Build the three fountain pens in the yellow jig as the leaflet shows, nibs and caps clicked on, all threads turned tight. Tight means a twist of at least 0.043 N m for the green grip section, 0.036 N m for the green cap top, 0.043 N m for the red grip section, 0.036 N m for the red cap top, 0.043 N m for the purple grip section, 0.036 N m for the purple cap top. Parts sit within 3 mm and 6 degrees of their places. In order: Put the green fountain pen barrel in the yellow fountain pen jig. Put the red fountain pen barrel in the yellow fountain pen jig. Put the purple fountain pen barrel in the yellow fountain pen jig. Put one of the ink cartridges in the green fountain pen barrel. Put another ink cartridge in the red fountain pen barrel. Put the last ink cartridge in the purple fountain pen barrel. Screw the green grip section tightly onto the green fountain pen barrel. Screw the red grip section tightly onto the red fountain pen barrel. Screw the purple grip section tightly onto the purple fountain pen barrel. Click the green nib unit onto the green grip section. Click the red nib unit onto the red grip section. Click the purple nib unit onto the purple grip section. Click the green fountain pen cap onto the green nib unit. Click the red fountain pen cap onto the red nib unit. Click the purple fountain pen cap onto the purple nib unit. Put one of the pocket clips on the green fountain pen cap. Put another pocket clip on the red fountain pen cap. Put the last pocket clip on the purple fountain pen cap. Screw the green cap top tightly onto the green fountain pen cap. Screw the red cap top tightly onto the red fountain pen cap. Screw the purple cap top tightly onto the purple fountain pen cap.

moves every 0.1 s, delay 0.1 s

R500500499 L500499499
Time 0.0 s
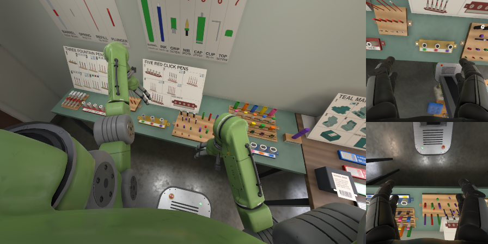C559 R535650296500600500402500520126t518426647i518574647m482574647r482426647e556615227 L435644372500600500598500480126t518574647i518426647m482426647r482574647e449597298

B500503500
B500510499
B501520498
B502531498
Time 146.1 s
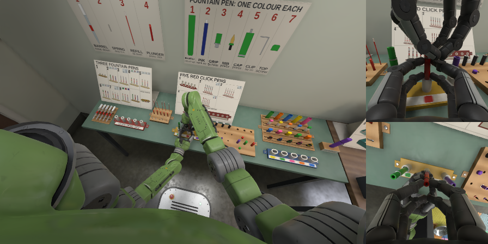C559 R509685352500600500600500495006t519489646i518510646m482505644r482494644e536618279 L509697355534502594594500466009t519513646i518488646m482488646r482513646e452647248

R493499504500558500500r500509496
R494500505500557500500
R495499507500558500500 Li500507498r500490496
R497499508500558500500
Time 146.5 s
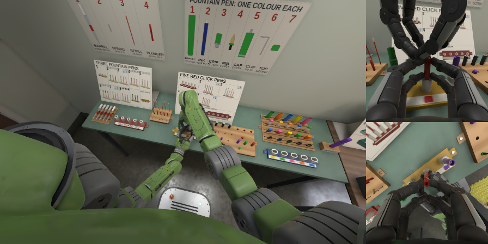C559 R506685354500600499553499415005t519489646i518510646m482506644r482494644e534619283 L509697355534502594594500466009t519513646i518488646m482488646r482513646e452647248

R499499508501557500500
R501499508501557500500
R503499507500557500500
R505499507500558500500
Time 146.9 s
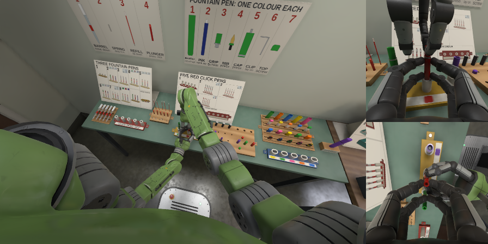C559 R505685357500600500482500402005t519489646i518510646m482506644r482494644e533620285 L509697355534502594594500466009t519513646i518488646m482488646r482513646e453647248

R506500506500558500500
R507500505500557500500
R508499503500558500500
R509499501501557500500
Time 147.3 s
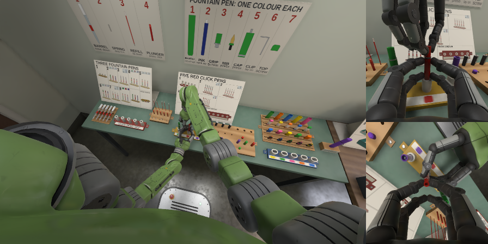C559 R507685360500600499414500449005t519489646i518510646m482506644r482494644e534620288 L509697355534502594594500466009t519513646i518488646m482488646r482513646e452647248

R510499499501557500500
R509500498500557500500
R508500496500558500500
R508499494500558500500
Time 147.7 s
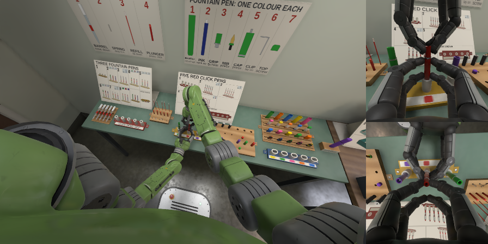C559 R511685360500600500409500541005t519489646i518510646m482506644r482494644e536623287 L509697355534502594594500466009t519513646i518488646m482488646r482513646e452647248

R507499492500557500500
R505500492500557500500
R503500491500558500500
R502499491500554500500t500507497i500490496m500493497r500507497
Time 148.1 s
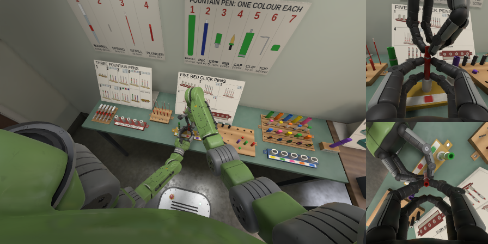C559 R514685358500600500470500596005t519489646i518510646m482506644r482494644e538626284 L509697355534502594594500466009t519513646i518488646m482488646r482513646e452647248

R501499494500535500500t500502499i500496499m500498499r500502499
R500499497500514500500t500499500i500501500m500501500r500499500
Rt500499500i500501500m500501500r500499500
R500500500500496500500t500499500i500502500m500502500r500498500
